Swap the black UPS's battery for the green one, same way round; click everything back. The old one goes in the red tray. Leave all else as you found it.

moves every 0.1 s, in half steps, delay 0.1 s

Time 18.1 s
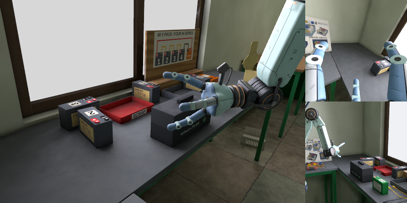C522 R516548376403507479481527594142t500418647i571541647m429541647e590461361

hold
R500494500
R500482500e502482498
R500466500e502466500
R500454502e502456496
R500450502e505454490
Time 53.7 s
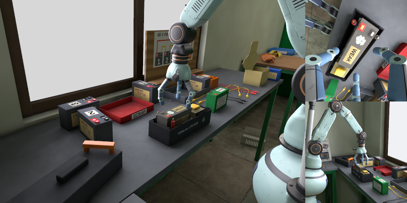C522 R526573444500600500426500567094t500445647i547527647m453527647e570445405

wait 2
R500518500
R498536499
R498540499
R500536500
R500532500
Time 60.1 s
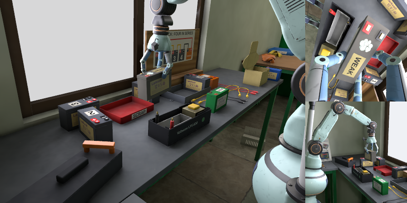C522 R505550463497600499426499567065t500466647i536525647m467527646e566448409

R419488571497498508500
R423498568497498508500
R430512564500498506500
R446544549500498506500
R466572530497498508500
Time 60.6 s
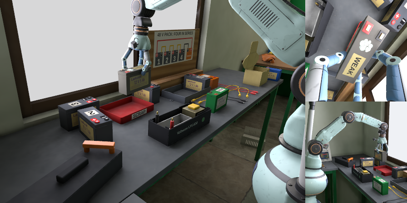C522 R484554481494600497424497565065t500466647i536525647m467527646e551467424

R485582514
R494568506500500506500
R500536500
R503506499
hold
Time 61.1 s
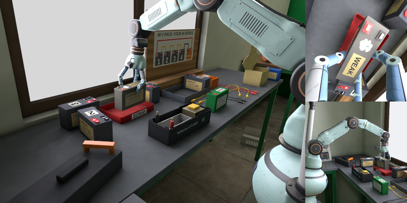C522 R481574484490599496424495565065t500466647i536525647m467527646e545479430

hold
R491496514491502495500
R482508526486502491500
R486530521489502494500
R497540508
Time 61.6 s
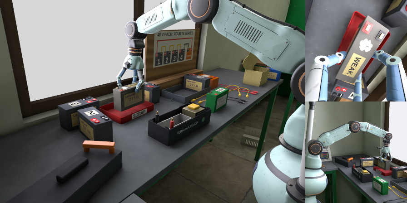C522 R478577488495599491425502566064t500466647i536525647m467527646e542488433

R504532499497500501500
R503516499
R503502499
hold
R503490499
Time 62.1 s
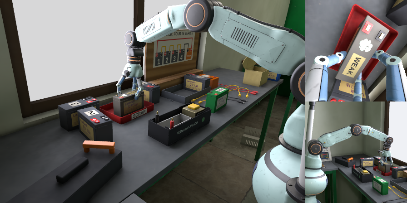C522 R478585488495599490425503566064t500466647i536525647m467527646e540494435

hold
hold
R503492499
R503494499
hold
R500494500
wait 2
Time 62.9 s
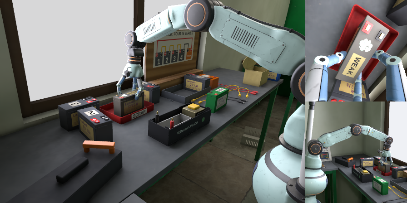C522 R479585488495599490425503566064t500466647i536525647m467527646e540494435

R501496498
R500498500
R500498500
hold
R502498501
hold
R500508500t500527490i491486497m509483497
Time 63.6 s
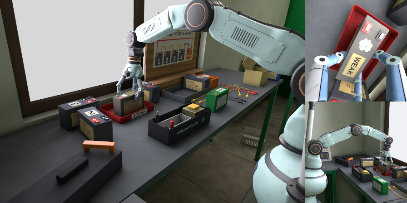C522 R479585488495599490425503566064t500465647i536525647m468527646e540494435

Rt500510497i498495499m503495499
Rt500499500i501501500m499501500
Rt500497500i503502500m497502500
Rt500497499i505503500m494503500
Rt500481499i515507500m483505501
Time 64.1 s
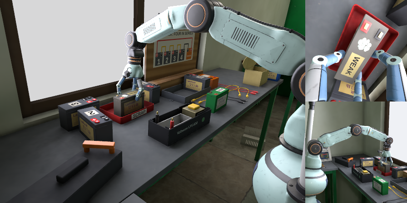C522 R478586488494599490425502566069t500461648i537525647m467528646e540495436

Rt500474498i516506500m482504501
Rt500481498i510503499m488501500
Rt500494499i503500499
Rt500502501m498498500
Rt500503501i500499500m499499500
hold
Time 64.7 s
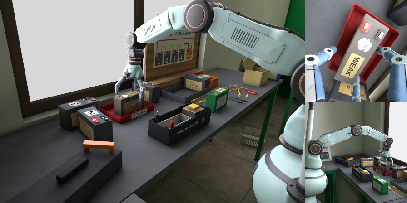C522 R478586488495599489425503566103t500440647i551530646m449530647e540495436

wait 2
R500464500t500504500i494496500m506496500
R504426501502500501500t500520498i475485497m525485497
R518406502510500508500t500508500i489493500m511493500
R537414505519500517500t500497500i505503500m495502500
R559432513530500528500
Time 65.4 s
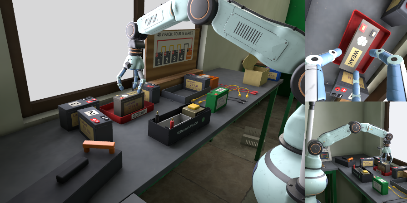C522 R480574488492599493425499566069t500454646i536520646m465520646e543486433

R579458516537500532500
R593480518537502526500
R601494521534502518500
R602502524525502507500
R601502526514504496500
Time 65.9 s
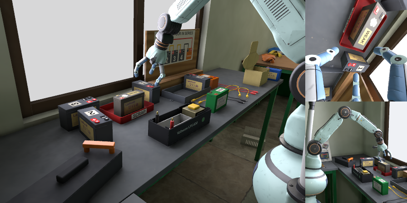C522 R500563493468592523430461560096t500444647i549528646m452528647e564456421

R599502527507504492500
R599502527506504489500
R601502526507502487500
R601502526507502487500
R599500525506504489500
